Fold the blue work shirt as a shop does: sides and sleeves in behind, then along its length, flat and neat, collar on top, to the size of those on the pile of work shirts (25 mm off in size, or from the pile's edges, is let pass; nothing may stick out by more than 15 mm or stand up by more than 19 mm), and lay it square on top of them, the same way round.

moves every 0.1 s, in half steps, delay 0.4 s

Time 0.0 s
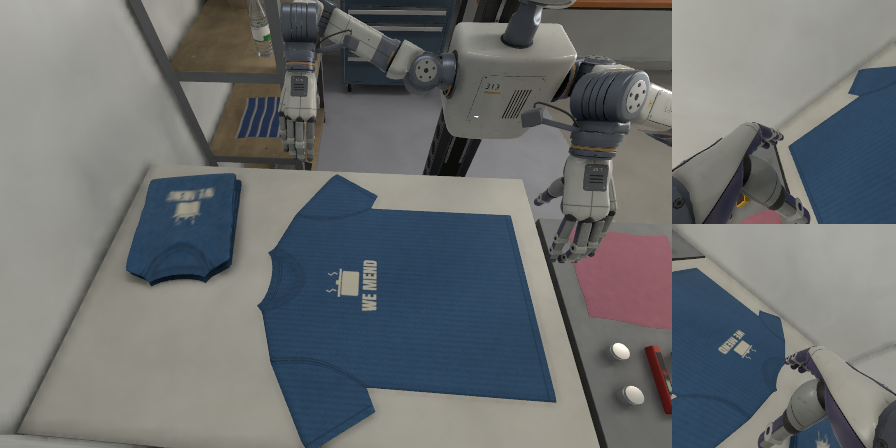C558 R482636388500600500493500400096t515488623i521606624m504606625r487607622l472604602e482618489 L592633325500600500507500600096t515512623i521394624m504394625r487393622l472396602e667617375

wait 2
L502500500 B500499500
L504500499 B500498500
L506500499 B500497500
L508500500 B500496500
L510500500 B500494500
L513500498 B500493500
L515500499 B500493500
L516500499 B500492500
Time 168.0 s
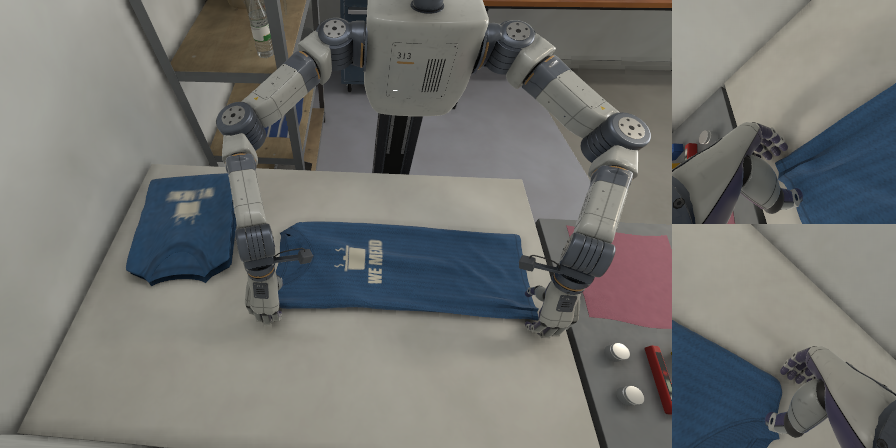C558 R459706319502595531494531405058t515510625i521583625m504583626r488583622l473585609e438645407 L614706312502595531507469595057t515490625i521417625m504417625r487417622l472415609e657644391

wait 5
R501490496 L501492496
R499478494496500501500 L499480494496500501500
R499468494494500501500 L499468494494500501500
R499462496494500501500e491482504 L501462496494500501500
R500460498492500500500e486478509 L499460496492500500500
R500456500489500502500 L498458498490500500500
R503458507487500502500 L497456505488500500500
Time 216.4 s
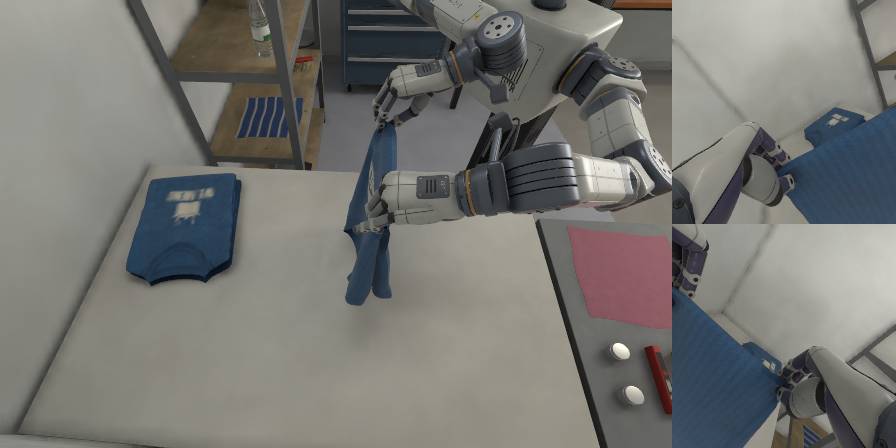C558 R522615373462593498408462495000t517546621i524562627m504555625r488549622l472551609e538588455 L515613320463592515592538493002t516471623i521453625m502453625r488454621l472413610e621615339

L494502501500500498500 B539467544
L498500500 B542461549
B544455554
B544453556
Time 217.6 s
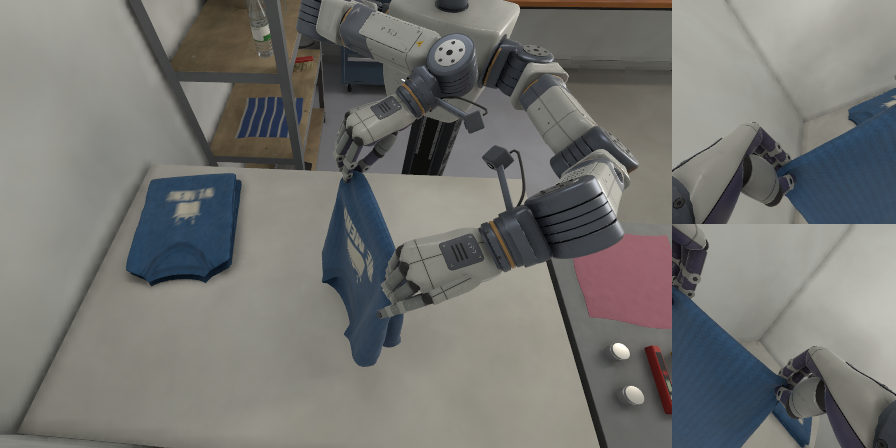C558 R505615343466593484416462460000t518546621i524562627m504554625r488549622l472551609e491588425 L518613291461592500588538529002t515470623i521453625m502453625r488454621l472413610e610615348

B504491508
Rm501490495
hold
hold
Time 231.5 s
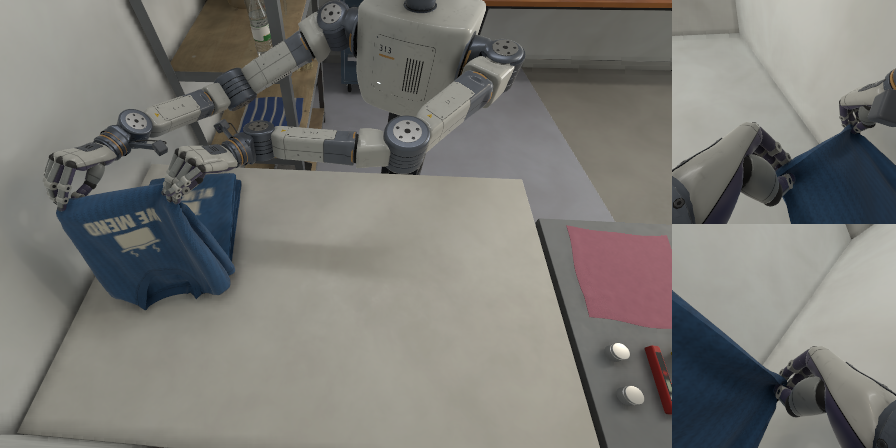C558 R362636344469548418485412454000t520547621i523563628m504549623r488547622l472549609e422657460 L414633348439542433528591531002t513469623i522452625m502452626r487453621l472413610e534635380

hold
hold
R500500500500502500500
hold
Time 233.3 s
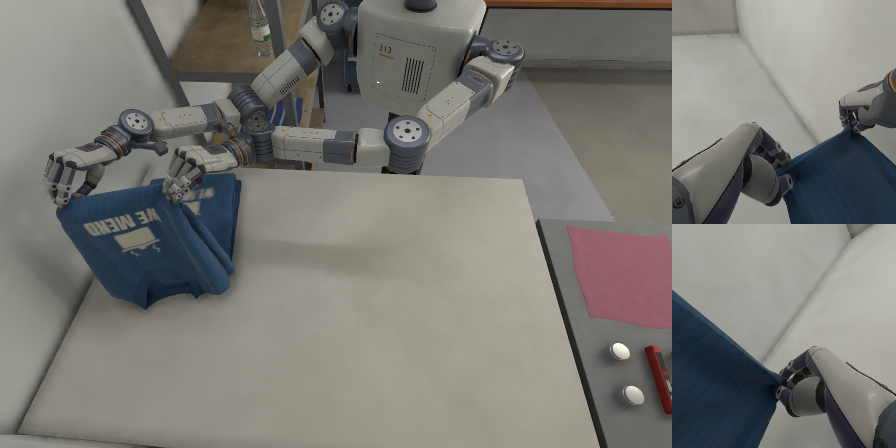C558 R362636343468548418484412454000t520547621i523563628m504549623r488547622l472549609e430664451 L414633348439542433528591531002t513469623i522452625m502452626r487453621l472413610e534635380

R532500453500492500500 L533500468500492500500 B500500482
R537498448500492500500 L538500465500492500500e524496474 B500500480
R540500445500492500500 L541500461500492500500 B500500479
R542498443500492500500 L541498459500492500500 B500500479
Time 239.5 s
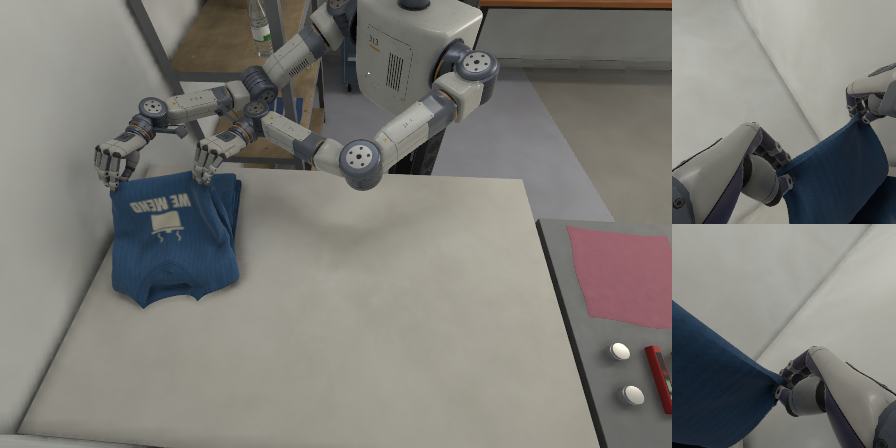C558 R359663377474563426487422438000t521547622i523563628m504548623r488547622l472549609e435665478 L411660380452559435525580555002t513469623i522452625m502452626r487453621l472413610e511652380

R513500474500496500500 L514500480 B500500490
R507500485 L508498489500498500500e504494491 B500500494
R504498493
hold
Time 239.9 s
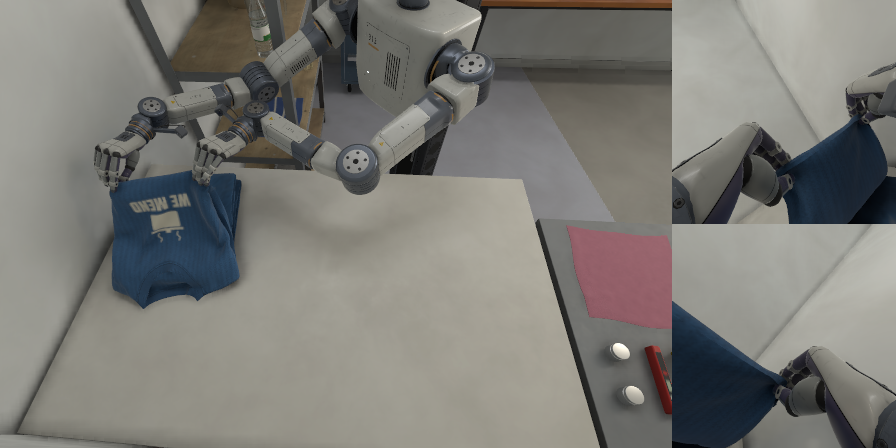C558 R359663377474563426487422438000t521547622i523563628m504548623r488547622l472549609e436662477 L411660381452559435524580555002t513469623i522452625m502452626r487453621l472413610e510653379

hold
hold
L500500500
hold
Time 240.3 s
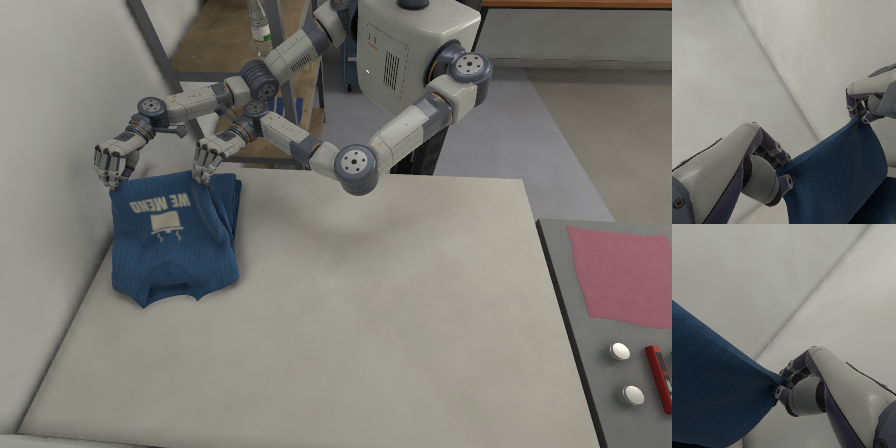C558 R359663377474563427487422438000t521547622i523563628m504548623r488547622l472549609e436660477 L411660381452559435524580555002t513469623i522452625m502452626r487453621l472413610e509653377

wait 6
R500496500
R498490500500500502500e504498493
R498484500497500504500e508500483
R496480497497500504500e512496480
R496482499499500504500e511494476
R496486501499502504500e513498474
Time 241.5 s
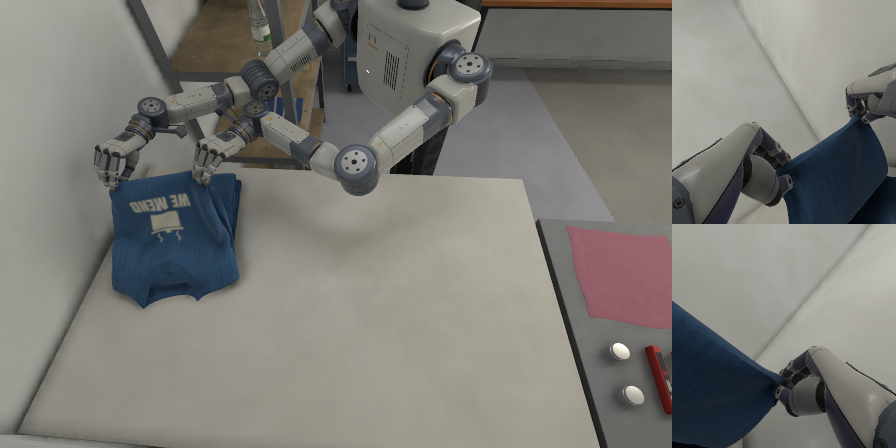C558 R359663377474563427487422438000t521547622i523563628m504548623r488547622l472549609e436660477 L411660380452559435524580555002t513469623i522452625m502452626r487453621l472413610e509653377

R495492503e516498473
R497502504e516496473
R500510502500500498500e516496473
R502516500503500496500e515496475
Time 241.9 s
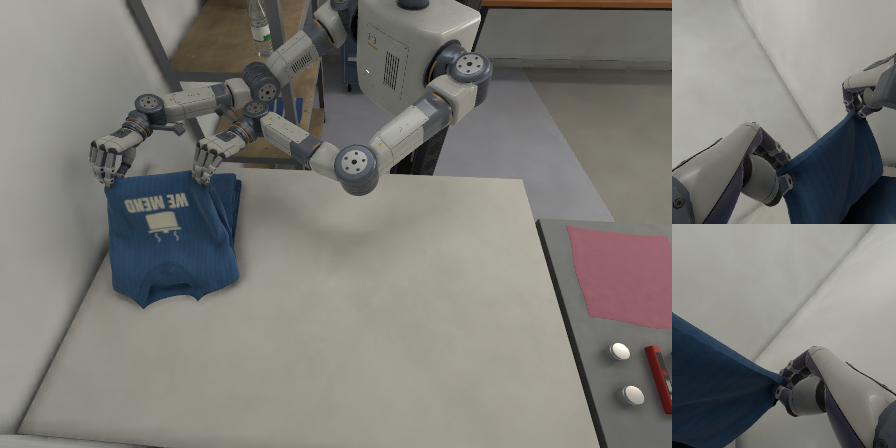C558 R358659377472561426489421439000t521547622i523563628m504548623r488547622l472549609e439660471 L411660380452559435524580555002t513469623i522452625m502452626r487453621l472413610e509653377

R504518499503500496500e515498478
R506516499503500496500e511500484
R504512501e506500489
R502506498
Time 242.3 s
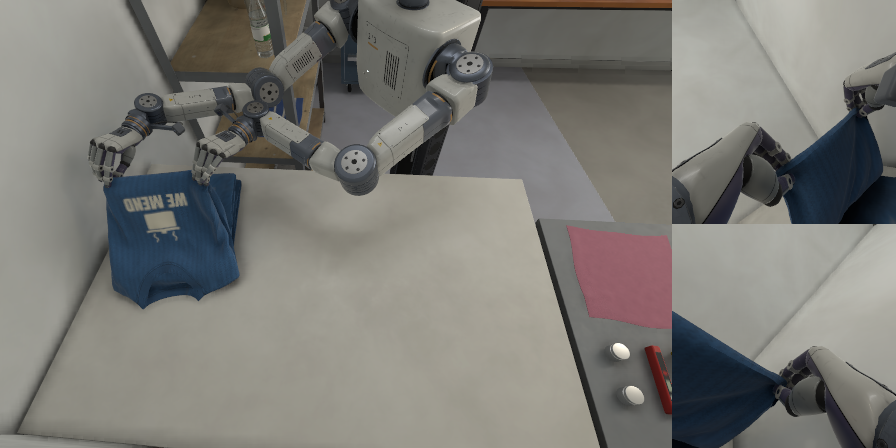C558 R358659378472561426489421440000t521547622i523563628m504548623r488547622l472549609e442659467 L411660380452559435524580555002t513469623i522452625m502452626r487453621l472413610e509653377

hold
hold
R500500502
hold
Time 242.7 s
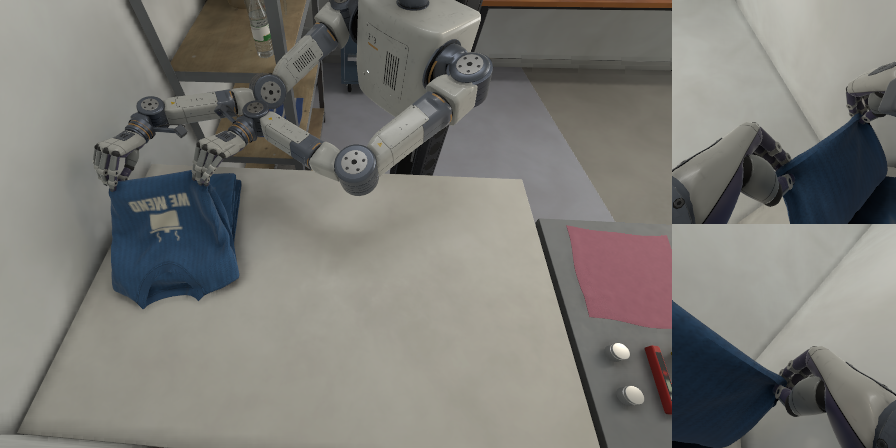C558 R359663378474562427487422439000t521547622i523563628m504548623r488547622l472549609e444659464 L411660380452559435524580555002t513469623i522452625m502452626r487453621l472413610e509653377

hold
hold
hold
R497500505 L499500506
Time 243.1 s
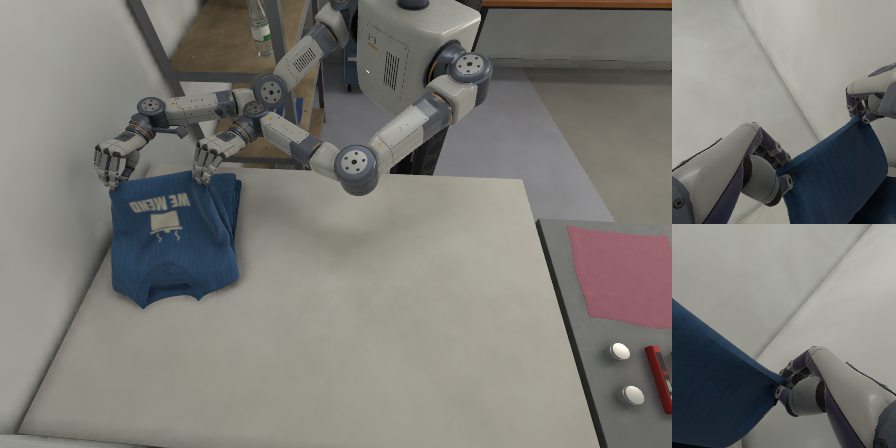C558 R359663377473563427487422438000t521547622i523563628m504548623r488547622l472549609e445659463 L411660380452559435524580555002t513469623i522452625m502452626r487453621l472413610e509653377

R496502511500498498500 L496502509502498500500
R494504517e491506516 L493504515
R492504521e494510519 L492506521502496498500
R490508529502500500500e494512517 L489508526504494499500
R487510534 L488512530504494499500
R488516540502500500500 L487516536504494501500
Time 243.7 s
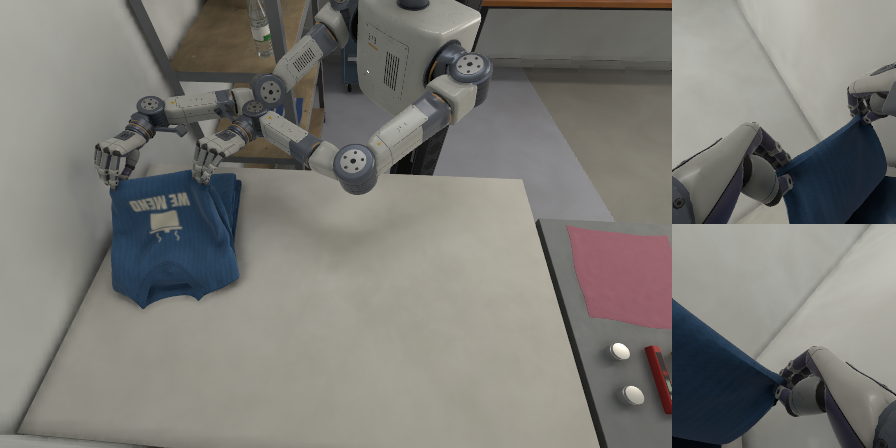C558 R358663379474563427487422438000t521547622i523563628m504548623r488547622l472549609e444659464 L410660382453560435524579556002t513469623i522452625m502452626r487453621l472413610e508653378

R487520544 L488520538506494501500
R487522544502498498500 L490524539506494499500
R489526543 L491526535506498499500
R492528537 L492526531506500501500
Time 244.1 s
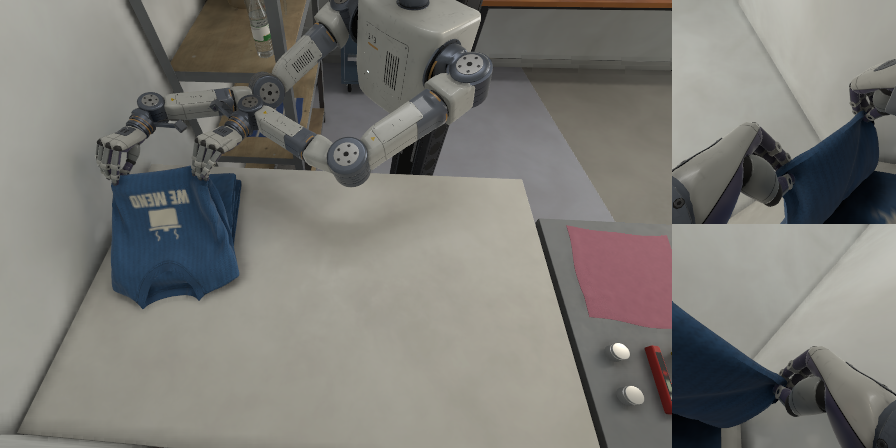C558 R356666387474564427487423437000t521547622i523563628m504548623r488547622l472549609e442663469 L408663388456562435522578559002t513469623i522452625m502452626r487453621l472413610e503654387

R496526530502498500500 L495526525504500501500
R497524526 L498524520504500501500
R496520520 L499518516504500501500
R497514514 L500512512
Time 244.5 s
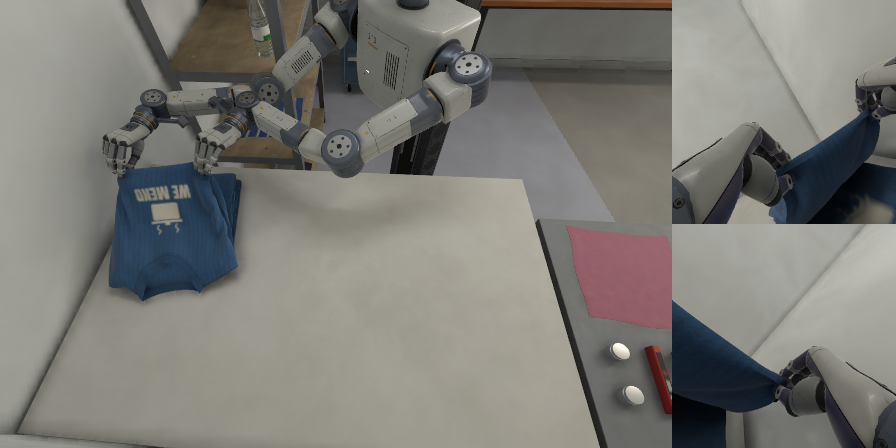C558 R353671395475565428487424436000t521547622i523563628m504548623r488547622l472549609e441665473 L406668395457565437520575563002t513469623i522452625m502452626r487453621l472413610e501656394

R498510508 L500510508
R501506504 L499506504
hold
R500500500
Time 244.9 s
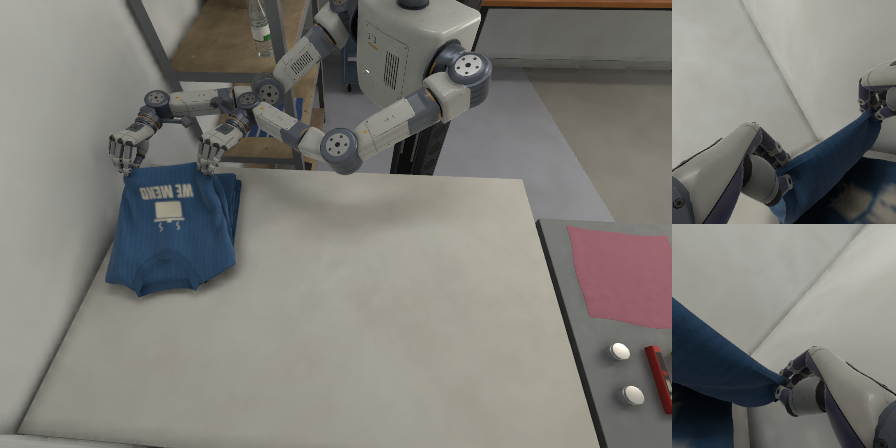C558 R353676400476565428488424436000t521547622i523563628m504548623r488547622l472549609e441668476 L405673399457566438520573565002t513469623i522452625m502452626r487453621l472413610e500658398

hold
hold
hold
L502498500
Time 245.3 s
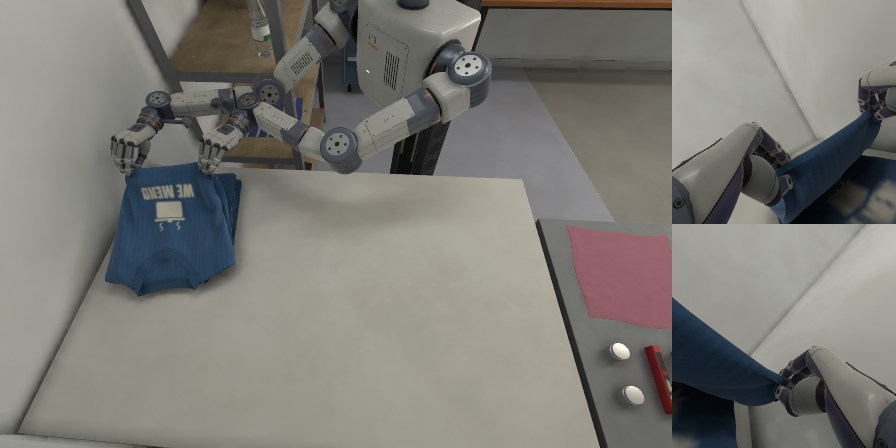C558 R353677401476565428487425436000t521547622i523563628m504548623r488547622l472549609e441669477 L405674400457566438520573565002t513469623i522452625m502452626r487453621l472413610e500659400

hold
hold
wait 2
R499504504 L499504504
R500508508 L501508506502502500500
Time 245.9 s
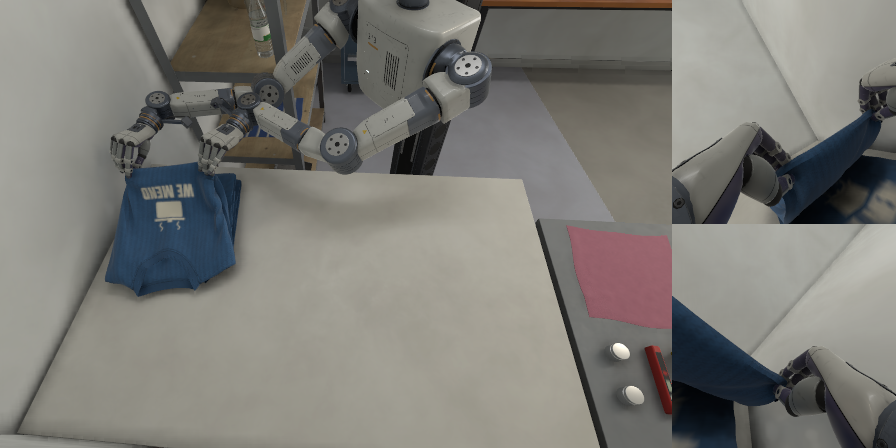C558 R353677401476565428487425436000t521547622i523563628m504548623r488547622l472549609e441668477 L405674400457566438520573565002t513469623i522452625m502452626r487453621l472413610e500659399

R502512511502500500500 L500512512
R501516515 L501516515502504500500e500502502
R500522518 L500522520504506499500
R500528522 L502528523504508499500
R501534525502502500500 L502534529504510499500
R502538529 L502540531504510501500
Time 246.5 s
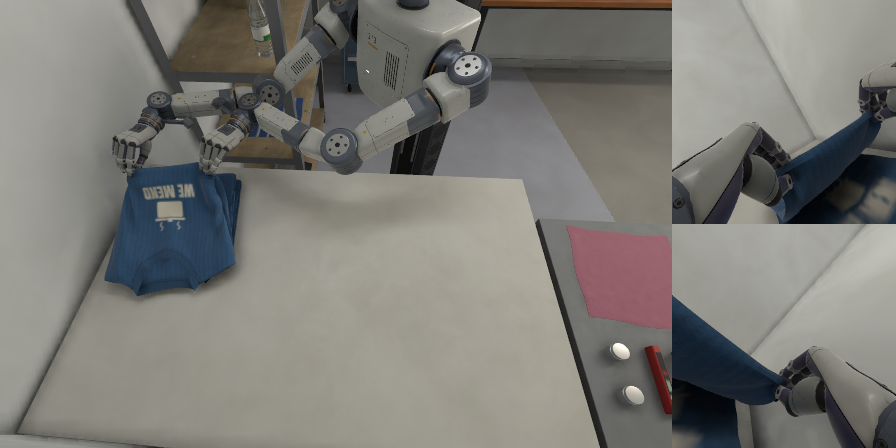C558 R353678402476566429488425435000t521547622i523563628m504548623r488547622l472549609e441670477 L405675401457567439520573565002t513469623i522452625m502452626r487453621l472413610e500660400

R504538529504502501500 L502540531504510501500
R503538527504502501500e515520507 L504540531504510501500
R503538523504502501500 L504534529506510501500
R504532521504502501500 L503532523506508501500
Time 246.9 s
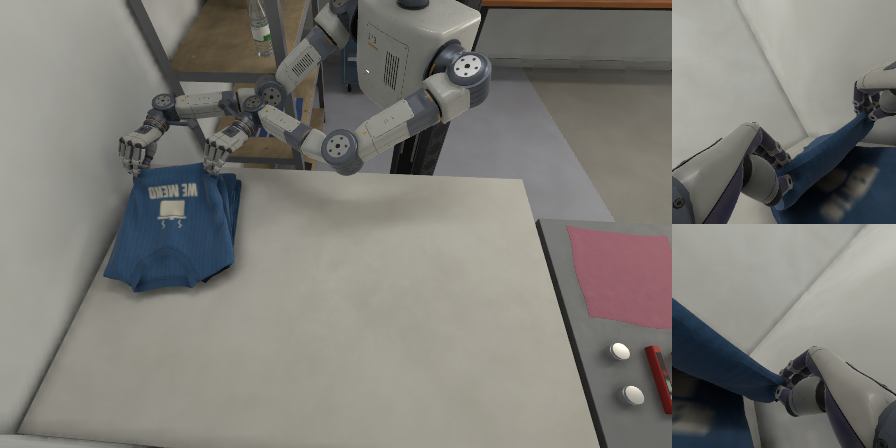C558 R353684407475566429487425435000t521547622i523563628m504548623r488547622l472549609e442673480 L405681407454568444525571566002t513469623i522452625m502452626r487453621l472413610e501662401

R502524519 L502526519504506501500
R502518513502502500500 L501520516502506500500
R502516511 L502514511
R501512506 L501510506502504500500
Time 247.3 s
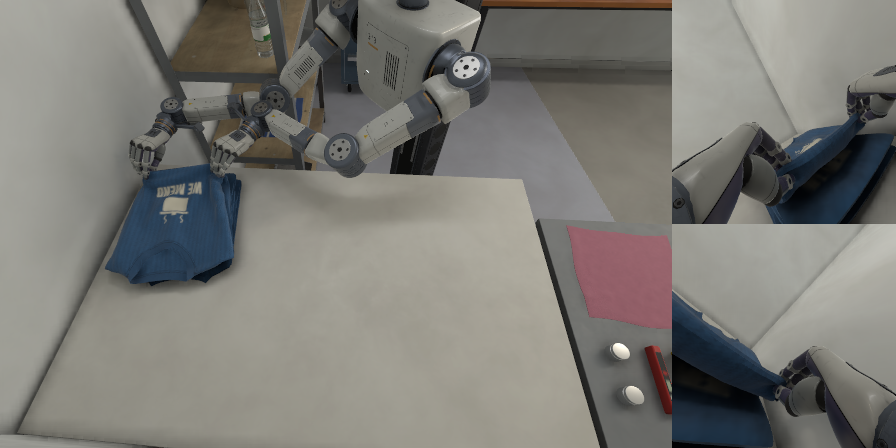C558 R354693412473568431487427433000t521547622i523563628m504548623r488547622l472549609e445678482 L406690414449570449529569566002t513469623i522452625m502452626r488453621l472413610e503667403

L501506504
hold
hold
hold
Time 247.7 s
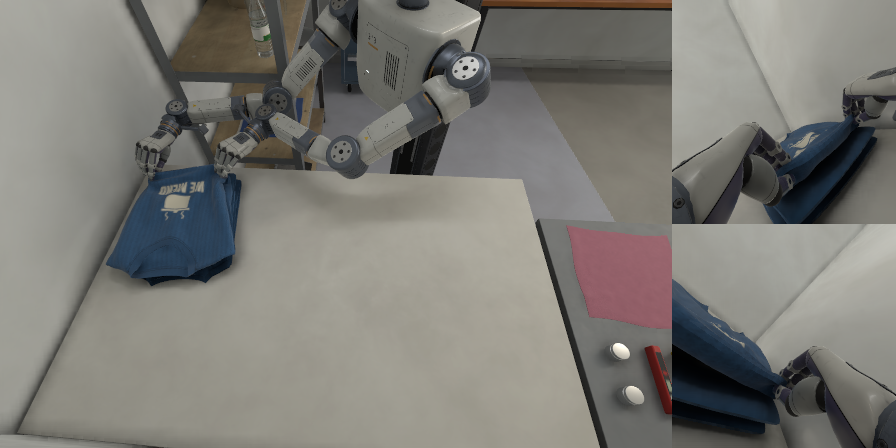C558 R354698416472569433486428432000t521547622i523563628m504548623r488547622l472549609e446681484 L406695417447570453531568566002t513469623i522452625m502452626r488453621l472413610e504670404

hold
R500498498t499526485i497470488m500496498r500502500l500502501 L498498500t506468487i497519490m503510494r500498501
R498496498t497506496i498487495m500509501r499511501l497511502 L498496498t503485496i499500499m501496499r498485503l501501500
R499496496t495478503i499511499m500523502r498531502l498523502 L499494496t502508501i500478502m500476501r499472502l501504500e495490495
R499496496t495467503i500516498m500527502r499529500l501529499 L497494495t502518501i500470500m500473500r498472500l501504500
R499496494t495465502i500518497m500523501r501519499 L497494495t501523502i499471499m502479499r501482498l500500499
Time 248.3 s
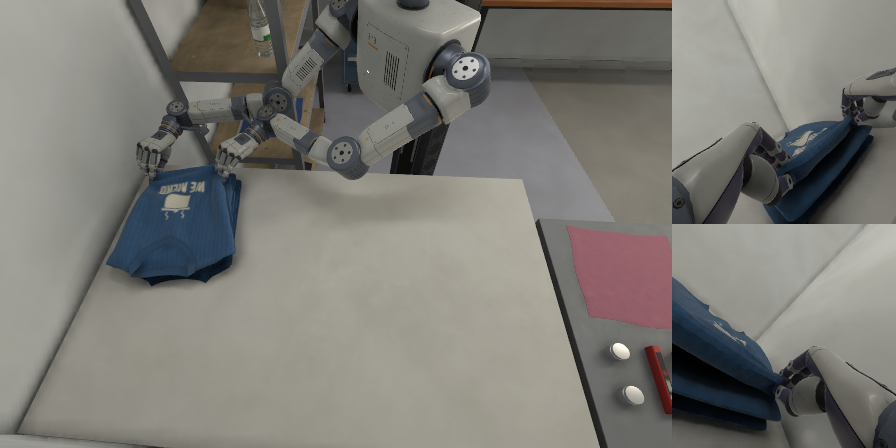C558 R354698416472569433486428432000t521547622i522563628m504548623r488547622l472549609e446680484 L406695417447571454532568566002t513469623i522452625m502452626r488453621l472413610e504670404

R499494494t498482500i500509498m500514500r502508498 L499496496t500513501i500486499m502487499l500498498
R499498496t499490500m500506501r501503499l501504499 L497496493t500504500i500497499m501494499r501496499
R499500496t500493500m500502500 L497496495l499498498
Lt500499500i500501500
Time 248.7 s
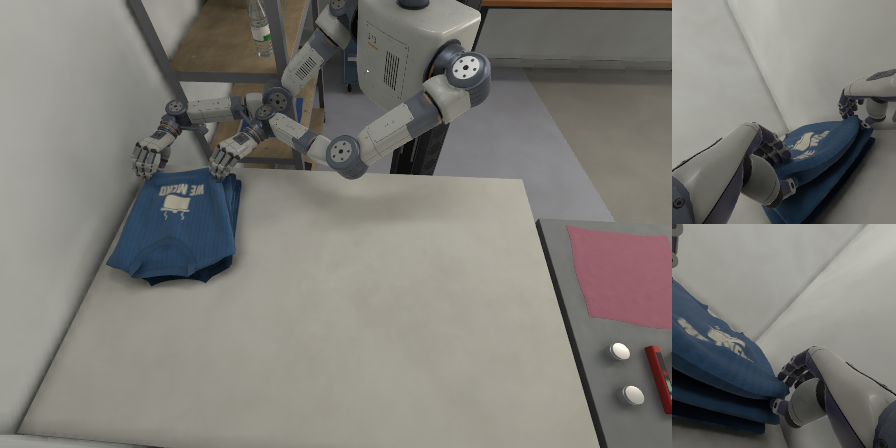C558 R354697415472569433486428432035t516524624i521575626m504572625r486576623l471576610e446680484 L405694417446571454532568566037t515479624i521427626m502428626r486425623l473420612e504668403

Rt500495500
hold
hold
hold
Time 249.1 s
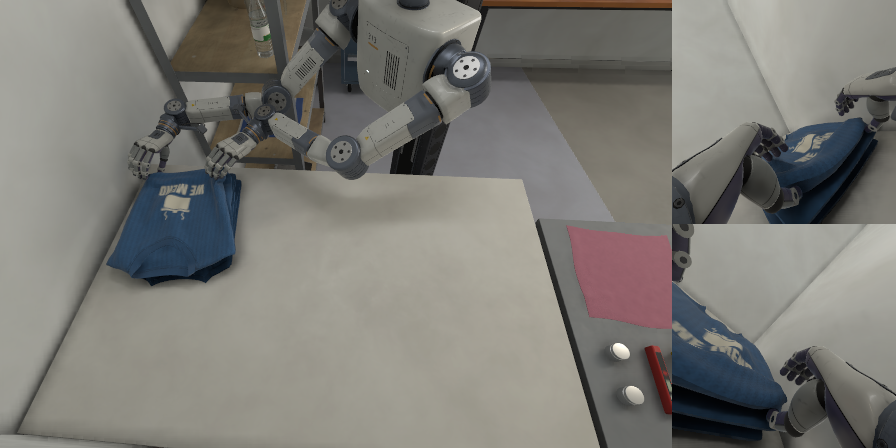C558 R353695414472569433486428432052t515514624i521581625m504581625r488581622l472583609e445679483 L405693416446571454532568566053t515487624i521420625m504419625r487419622l473418610e504668402

hold
Rt500496501
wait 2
R499502504504502499500 L499502506500500498500
R498502510509502498500 L498504512503500496500
R499502514511502498500 L497504516507500497500
R499498516511502498500t500499500 L499504516507502495500
R497494516515502497500t500503499 L500502520509502496500
R497492516517502495500 L500502522511502494500
